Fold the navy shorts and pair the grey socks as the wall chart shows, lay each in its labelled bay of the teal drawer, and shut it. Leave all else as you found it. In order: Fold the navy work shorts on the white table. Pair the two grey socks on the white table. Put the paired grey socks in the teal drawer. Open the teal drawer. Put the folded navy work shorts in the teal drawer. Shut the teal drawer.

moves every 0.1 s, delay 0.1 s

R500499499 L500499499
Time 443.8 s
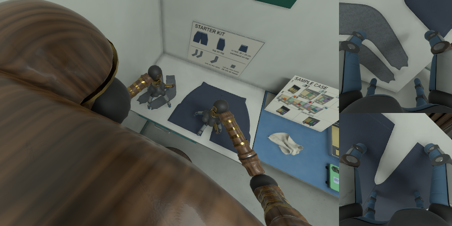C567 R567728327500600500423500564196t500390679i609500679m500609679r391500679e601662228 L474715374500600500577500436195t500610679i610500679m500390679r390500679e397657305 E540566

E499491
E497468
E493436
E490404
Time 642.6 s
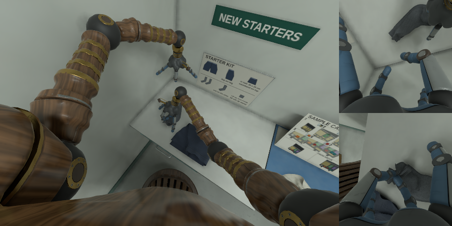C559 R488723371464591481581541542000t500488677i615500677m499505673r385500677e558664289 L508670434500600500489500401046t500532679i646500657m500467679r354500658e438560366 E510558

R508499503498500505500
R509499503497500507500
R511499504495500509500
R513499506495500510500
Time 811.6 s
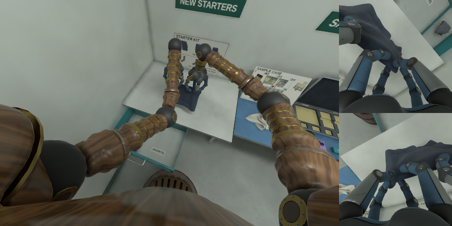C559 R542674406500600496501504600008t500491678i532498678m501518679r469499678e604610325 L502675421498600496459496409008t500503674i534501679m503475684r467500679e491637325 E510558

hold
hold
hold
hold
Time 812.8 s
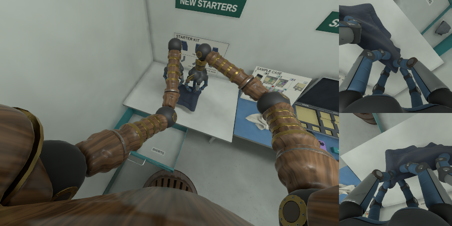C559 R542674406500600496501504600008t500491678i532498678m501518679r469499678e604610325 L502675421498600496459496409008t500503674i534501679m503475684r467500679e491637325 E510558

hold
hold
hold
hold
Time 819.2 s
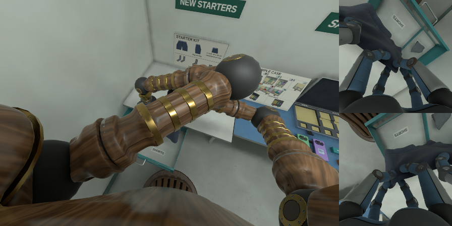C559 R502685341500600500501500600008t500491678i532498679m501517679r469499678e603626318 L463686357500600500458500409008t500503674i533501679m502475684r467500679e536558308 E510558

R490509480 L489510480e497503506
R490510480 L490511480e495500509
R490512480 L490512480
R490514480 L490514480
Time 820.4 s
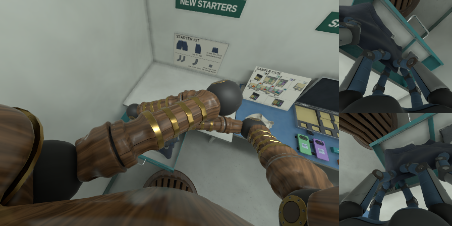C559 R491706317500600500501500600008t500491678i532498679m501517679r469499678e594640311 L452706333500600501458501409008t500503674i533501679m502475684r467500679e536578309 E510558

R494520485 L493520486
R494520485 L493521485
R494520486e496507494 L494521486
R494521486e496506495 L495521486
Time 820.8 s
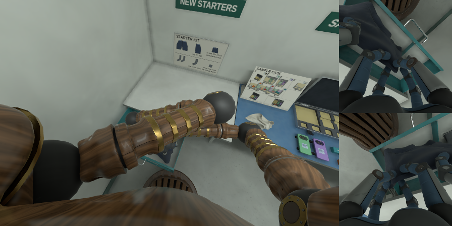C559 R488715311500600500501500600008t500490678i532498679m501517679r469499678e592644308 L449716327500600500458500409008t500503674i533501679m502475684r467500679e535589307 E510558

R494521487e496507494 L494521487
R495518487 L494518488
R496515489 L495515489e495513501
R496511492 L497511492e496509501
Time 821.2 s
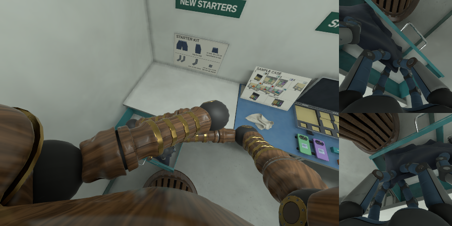C559 R486724306500600500501500600008t500490678i532498679m501517679r469499678e589648305 L447725322500600500458500409008t500503674i533501679m502475684r467500679e534598305 E510558

R498507495 L497508494
R499503496 L498504496
hold
hold
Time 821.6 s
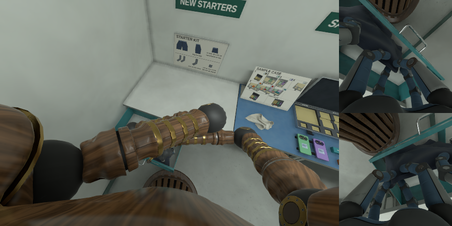C559 R485728304500600500501500600008t500490678i532498679m501517679r469499678e588649304 L446728320500600500458501409008t500503674i533501679m502475684r467500679e532602305 E510558

hold
hold
hold
hold
hold
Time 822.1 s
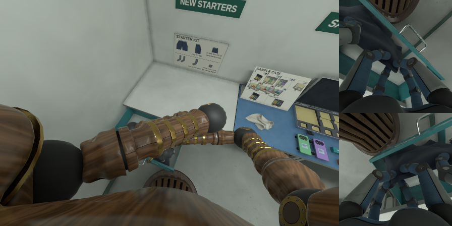C559 R485727304500600500501500600008t500490678i532498679m501517679r469499678e588649304 L446728320500600500458500409008t500503674i533501679m502475684r467500679e532602305 E510558

hold
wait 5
R500500499 L500500499
R500502500 L500502500
R500504501 L500505501
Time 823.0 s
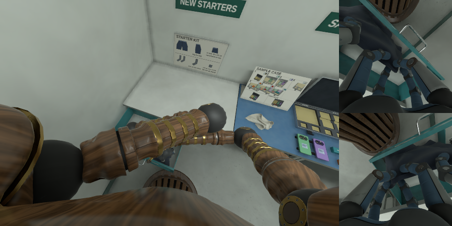C559 R485728304500600500501500600008t500490678i532498679m501517679r469499678e588649304 L446728320500600500458500409008t500503674i533501679m502475684r467500679e533602305 E510558

R500507502 L500507502
R501509503 L501509503
R502511505501499500500 L501512504
R502513506m499485492 L502514506
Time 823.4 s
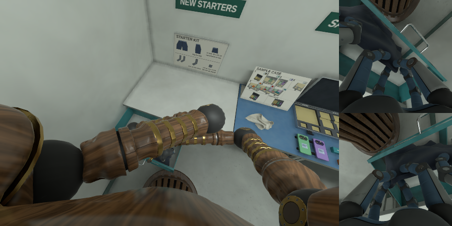C559 R486730305500600500501500600008t500490678i532498679m501517679r469499678e589650303 L447731321500600500458501409008t500503674i533501679m502475684r467500679e532604305 E510558

R502514507 L503514507e498510497
R504513508 L504513508e500515488
R504512509 L504512509e499513491
R504511510 L505511510500500500500e497506500
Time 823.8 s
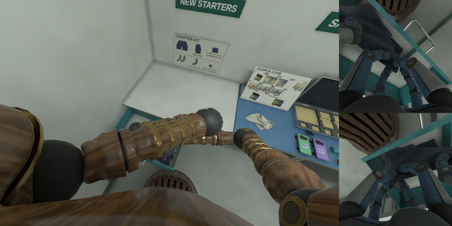C559 R487737309500600500500500600007t500490678i532498679m501517679r469499678e589650302 L448737324500600500458500409008t500503674i533501679m502475684r467500679e531608303 E510558

R504511511 L504512511e496505503
R505511512m499485491 L503512512e497511496
R505511512 L504511512e498516488
R505511511 L505511511e497512493
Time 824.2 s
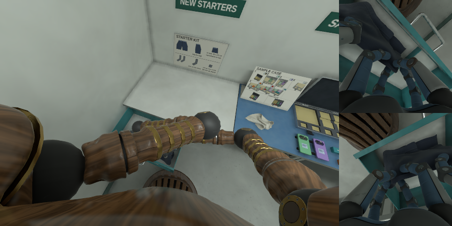C559 R489742314500600500500500600007t500490678i532498679m501517679r469499678e590650303 L450743330500600500459500409008t500503674i533501679m502475684r467500679e530612301 E510558

R504511510 L504511510e496507501
R504512510 L504511511
R504511511e501498502 L504512511
R504511511501500501500e500497502 L504512511501500500500
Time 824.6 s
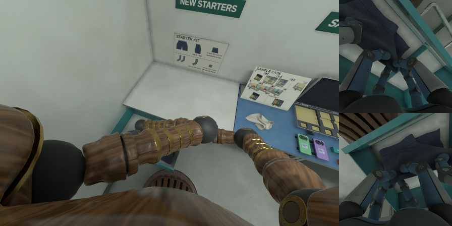C559 R491748319500600500500500600007t500490678i532498679m501517679r469499678e590650303 L453748335500600500458500409008t500503674i533501679m502475684r467500679e529616300 E510558

R505511510 L504511510e495512496
R504511510 L504510510e496517488
R504511510501500500500 L504511510501500499500e495515493
R504510510 L504510510
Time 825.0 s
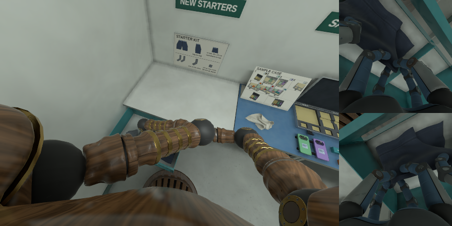C559 R493753324500600501500499600007t500490678i532498679m501517679r469499678e590649303 L454754340500600500458500409008t500503674i533501679m502475684r467500679e527621298 E510558

R504509509 L503509509
R503507508 L503508508501500500500
R502505505501500500500 L502506505
R501503503 L501503503
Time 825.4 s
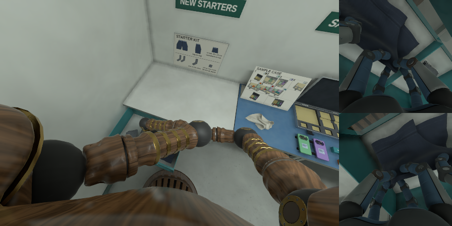C559 R495758329500600501500499600007t500490678i532498679m500517679r469499678e589650303 L456758344501600501459501409008t500503674i533501679m502475684r467500679e525624299 E510558

R500501501
hold
hold
hold
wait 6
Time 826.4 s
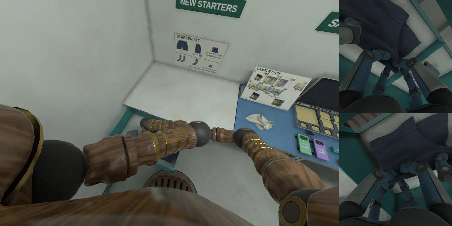C559 R496759330500600502500498600007t500490678i532498679m500517679r469499678e589650303 L457759345501600501458502409008t500503674i533501679m502475684r467500679e524624299 E510558

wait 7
R499497497 L499497498
R498494495 L498494496
R497491493 L497491493
R497488491 L496488491
R496485489499501500500 L496485489
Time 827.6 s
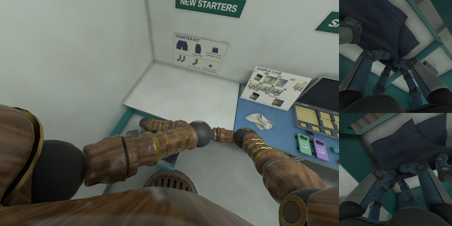C559 R495757328500600502500498600007t500490678i532498679m500517679r469499678e589650303 L456757344501600501458502409008t500503674i533501679m502475684r467500679e525623298 E510558

R495483488e502496503 L495483487
R494482487 L493482486499500500500e505490502
R494481486 L493482486e505483510
R495482486499500500500 L494482487e504479515
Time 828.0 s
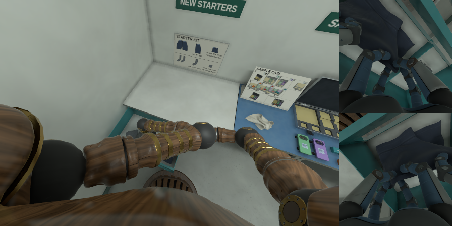C559 R493750323500600501501499600007t500490678i532498679m500517679r469499678e590649303 L454750339501600501458501409008t500503674i533501679m502475684r467500679e528620296 E510558

R495482487 L494482487e504482512
R494481487 L494482486499499501500e504483510
R494479486 L494480486e504483508
R494479486 L494479486e503482509
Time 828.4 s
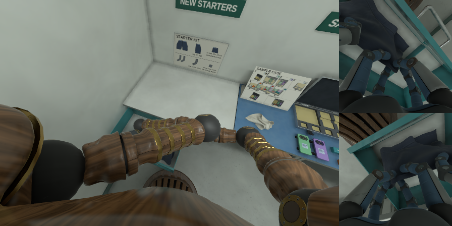C559 R491743318499600501501499600007t500490678i532498679m500517679r469499678e591648304 L452743333501600501459501409008t500503674i533501679m502475684r467500679e531612301 E510558

R494479486 L494479486e502483509
R493481485 L493482486e501484511
R493484484 L493485485e500489508
R493488483 L493489484e501497500
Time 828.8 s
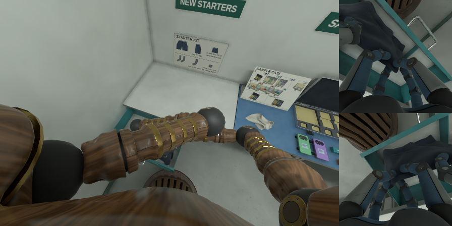C559 R488733312499600501501499600007t500490678i532498679m500517679r469499678e591648304 L449733327500600500459500409008t500503674i533501679m502475684r467500679e532605304 E510558

R492492482 L493493482e501502496
R493496482 L492496482e499504498
R493497484 L493497484e497500505
R494498488 L494498488e497500506
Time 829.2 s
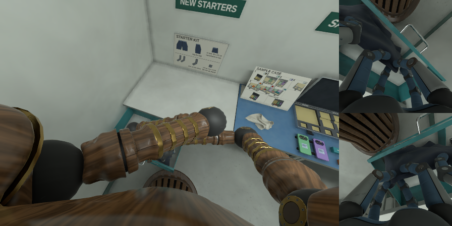C559 R486729305499600501501499600007t500490678i532498679m500517679r469499678e589649304 L447730321500600500459500409008t500503674i533501679m502475684r467500679e533605303 E510558

R496499491 L496500492e499503500
L498500495
hold
hold
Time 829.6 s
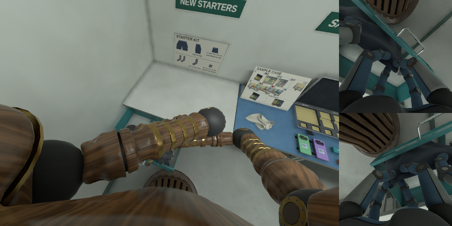C559 R484729300500600501501499600007t500490678i532498679m500517679r469499678e587651303 L445729316500600500459500409008t500503674i533501679m502475684r467500679e533605303 E510558

L499499499
hold
hold
hold
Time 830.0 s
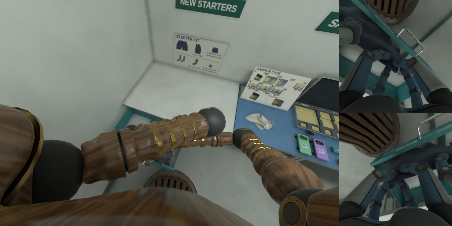C559 R484729300500600500501500600007t500490678i532498679m500517679r469499678e587651303 L445729316500600500459500409008t500503674i533501679m502475684r467500679e532605303 E510558

R500500499
hold
hold
hold
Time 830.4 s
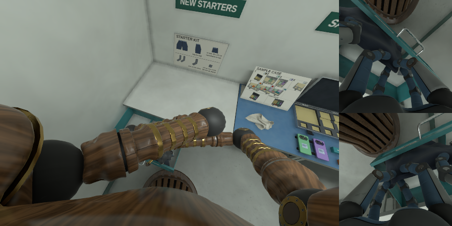C559 R484729300500600500501500600007t500490678i532498679m500517679r469499678e587651303 L445729316500600500459500409008t500503674i533501679m502475684r467500679e532605303 E510558

hold
hold
hold
hold
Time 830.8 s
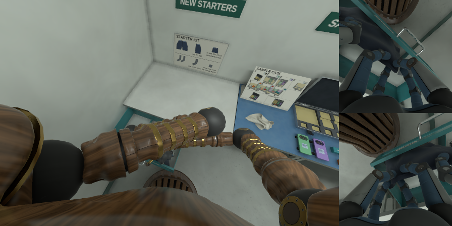C559 R484729300500600500501500600007t500490678i532498679m500517679r469499678e587651303 L445729316500600500459500409008t500503674i533501679m502475684r467500679e532605303 E510558

hold
hold
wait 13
R500501499 L499502499
R500504499 L500505499e499506496
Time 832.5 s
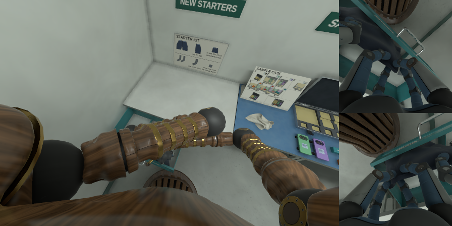C559 R484729300500600500501500600007t500490678i532498679m500517679r469499678e587651303 L445729316500600500459500409008t500503674i533501679m502475684r467500679e532605303 E510558

R499507499 L500506500e500508493
R500507500500500499500 L499505500e499508495
R500504500 L499503499500501500500e499504498
hold
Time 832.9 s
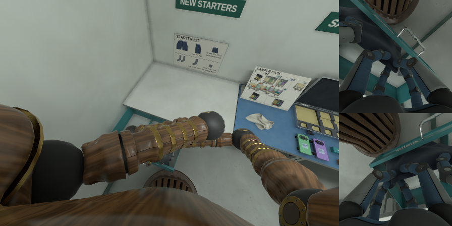C559 R484732301500600500501500600007t500490678i533498679m501517679r469499678e587651303 L445732316500600500459500409008t500503674i533501679m503475684r467500679e532608301 E510558

hold
hold
hold
hold
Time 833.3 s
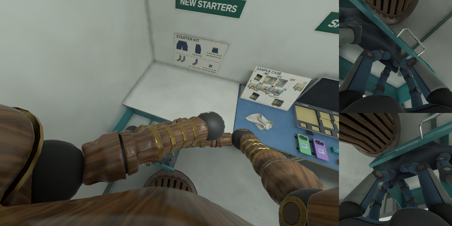C559 R484733301500600500501500600007t500490678i532498679m500517679r469499678e586651302 L445732316500600500458500409008t500503674i533501679m503475684r467500679e532609300 E510558

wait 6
R500500499500500501500 L500501500
R500502499500500502500 L500503501
R500503500501500502500 L500505501
R501503501502500503500 L501506502e499506497
R501504502502499504500 L502506504e499505497
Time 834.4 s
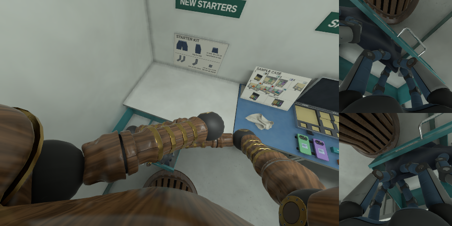C559 R484734301498600501501499600007t500490678i533498679m500517679r469499678e588651302 L445734317500600500458500409008t500503674i533501679m503475684r467500679e532609300 E510558

R502505503501499504500 L502506506501500500500e498502502
R503505506m500485492 L503506508e497500505
R503505509 L503505509
R504504511 L504503510
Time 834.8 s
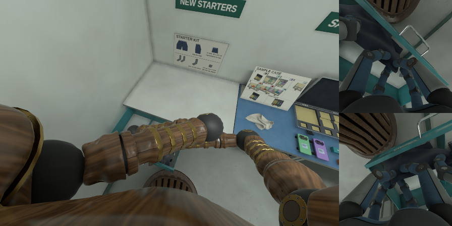C559 R485736303494600502500498600007t500490678i533498679m500517679r469499678e592651301 L446736320500600500458500409008t500503674i533501679m503475684r467500679e532610300 E510558

R505503511 L504502510
R504502510 L503501510
R504501510 L503501510
R504500511 L504501509
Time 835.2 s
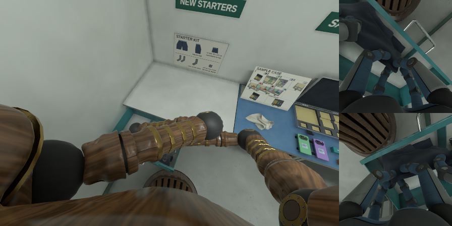C559 R487738308494600502500498600007t500490678i533498679m500517679r469499678e593649301 L448738324500600500458500409008t500503674i533501679m503475684r467500679e531609301 E510558

R504500511 L504500509
R504500510 L504500510
R504500510e503494505 L504500511
R504500511 L504500511
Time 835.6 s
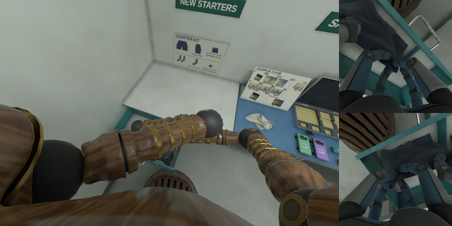C559 R489738313494600502500498600007t500490678i533498679m500517679r469499678e595648302 L450738329500600500458500409008t500503674i533501679m502475684r467500679e531608303 E510558

R504499511 L504500510e500501499
R504499510 L504500509e500506494
R504499510500500499500 L504500509e500507493
R504499509 L503499509e499503498
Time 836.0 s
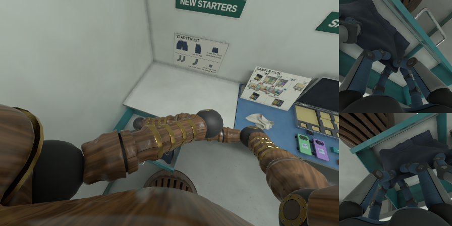C559 R491738318494600502500498600007t500490678i533498679m500517679r469499678e596646303 L452739334500600500458500409008t500503674i533501679m502475684r467500679e531608302 E510558

R503499508 L502500507e499500502
R502500506 L501500506
R501500503 L501499504
hold
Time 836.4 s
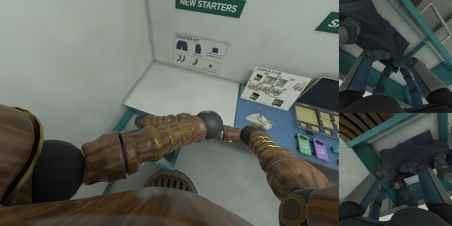C559 R493739322495600502500498600007t500490678i533498679m500517679r468499678e596645305 L453739337500600500458500409008t500503674i533501679m502475684r467500679e531609302 E510558

hold
hold
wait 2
L500500500
hold
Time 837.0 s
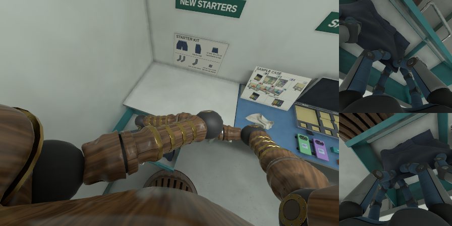C559 R493739322494600502500498600007t500490678i533498679m500517679r468499678e596645305 L454739338500600501458500409008t500503674i533501679m502475684r467500679e531609302 E510558

L499500499
hold
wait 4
R500501501 L500502501
R501503503 L501505502
